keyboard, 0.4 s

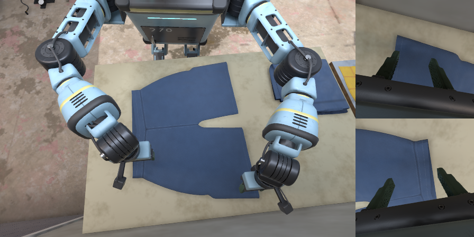R -132 602 83, 1 100 -3, -100 1 -9, 86. L 260 659 -13, 2 97 -26, -100 -1 -9, 60. Base. Camera 739, 0 94 35, 100 0 0

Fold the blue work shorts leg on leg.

R> d2 f40 s27 i1 x21 L> d1 f18 s11 i2
